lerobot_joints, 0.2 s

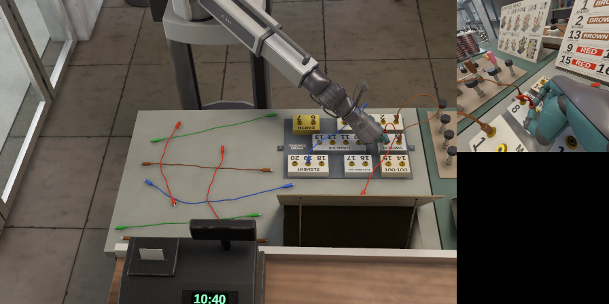R joints -51 73 153 34 -31 17, 441 647 57, -40 55 -73, 88 47 -12, 0, tips 18 37 103, 19 59 104, 7 32 70, -7 29 64, -17 31 56. Torso joints 696. Base. Camera 1724 432 1484, -63 -15 -76, -13 99 -9
{"j1.pos": -51.3, "j2.pos": 73.0, "j3.pos": 152.8, "j4.pos": 34.4, "j5.pos": -31.0, "j6.pos": 17.4, "grip.pos": 0, "thumb_x.pos": 18.0, "thumb_y.pos": 37.5, "thumb_z.pos": 103.3, "index_x.pos": 18.7, "index_y.pos": 58.9, "index_z.pos": 104.2, "middle_x.pos": 7.1, "middle_y.pos": 32.5, "middle_z.pos": 69.5, "ring_x.pos": -7.5, "ring_y.pos": 28.9, "ring_z.pos": 63.8, "little_x.pos": -16.9, "little_y.pos": 30.8, "little_z.pos": 56.3, "t1.pos": 696.3, "forward.pos": 0.0, "left.pos": 0.0, "turn_left.pos": 0.0}

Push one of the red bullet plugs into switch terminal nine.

{"j1.pos": -51.1, "j2.pos": 73.3, "j3.pos": 163.3, "j4.pos": 34.2, "j5.pos": -31.0, "j6.pos": 17.6, "grip.pos": 0, "thumb_x.pos": 19.0, "thumb_y.pos": 45.5, "thumb_z.pos": 99.3, "index_x.pos": 20.7, "index_y.pos": 51.9, "index_z.pos": 100.2, "middle_x.pos": 7.1, "middle_y.pos": 32.7, "middle_z.pos": 69.2, "ring_x.pos": -7.7, "ring_y.pos": 29.2, "ring_z.pos": 62.7, "little_x.pos": -15.8, "little_y.pos": 30.9, "little_z.pos": 57.5, "t1.pos": 696.3, "forward.pos": 0.1, "left.pos": -0.1, "turn_left.pos": 0.0}
